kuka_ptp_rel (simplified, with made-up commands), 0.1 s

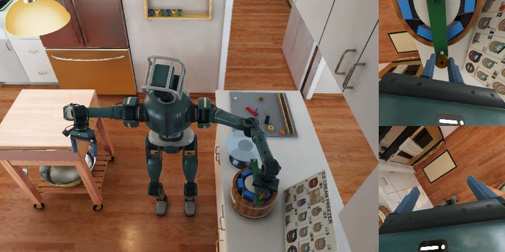R joints 129 77 -85 110 -80 107 -125, 390 -380 372, 42 0 -91, -32 -94 -15, 110. L joints 118 48 -115 47 106 -100 157, 542 484 265, 0 0 -100, 33 94 0, 28. Torso joints 456. Base. Camera 1266 153 1507, -68 -1 -73, -2 100 0

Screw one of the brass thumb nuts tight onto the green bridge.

R: PTP_REL {A1 0.02, A2 -0.08, A3 0.01, A4 0.04, A5 0.02, A6 0.02, A7 0.10}
L: PTP_REL {A1 -0.22, A2 0.23, A3 0.06, A4 0.34, A5 -0.05, A6 0.27, A7 0.13}
L: GRIP(19.9)
